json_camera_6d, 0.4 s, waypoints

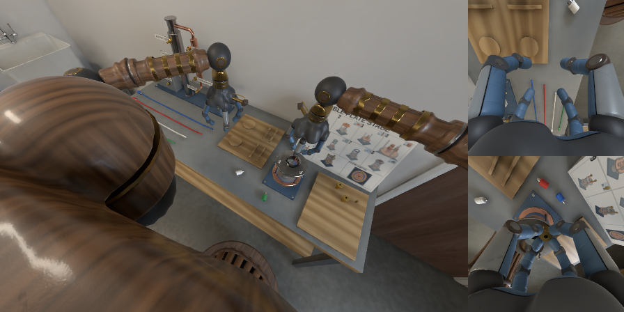R 282 -29 734, 0 57 82, 82 47 -33, 22, tips 0 -21 178, 21 0 177, 0 21 177, -21 0 177. L -49 -168 799, 0 57 82, 21 80 -56, 84, tips 0 52 179, 52 0 179, 0 -52 179, -52 0 179. Camera 1610, 0 -57 -82
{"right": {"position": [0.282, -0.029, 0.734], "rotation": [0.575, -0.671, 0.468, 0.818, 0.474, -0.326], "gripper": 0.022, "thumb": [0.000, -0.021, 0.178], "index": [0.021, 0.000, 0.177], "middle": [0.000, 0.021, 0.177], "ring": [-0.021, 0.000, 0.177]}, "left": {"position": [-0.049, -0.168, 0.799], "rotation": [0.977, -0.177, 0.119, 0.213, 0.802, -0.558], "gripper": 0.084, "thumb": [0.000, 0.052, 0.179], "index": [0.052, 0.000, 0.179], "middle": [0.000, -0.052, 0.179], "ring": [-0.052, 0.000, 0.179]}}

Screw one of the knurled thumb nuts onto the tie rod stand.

{"right": {"position": [0.282, -0.030, 0.733], "rotation": [0.575, -0.671, 0.469, 0.818, 0.473, -0.327], "gripper": 0.031, "thumb": [0.000, -0.026, 0.178], "index": [0.027, 0.000, 0.178], "middle": [0.000, 0.026, 0.177], "ring": [-0.025, 0.000, 0.177]}, "left": {"position": [-0.050, -0.168, 0.799], "rotation": [0.977, -0.177, 0.119, 0.213, 0.802, -0.558], "gripper": 0.084, "thumb": [0.000, 0.052, 0.179], "index": [0.052, 0.000, 0.179], "middle": [0.000, -0.052, 0.179], "ring": [-0.052, 0.000, 0.179]}}
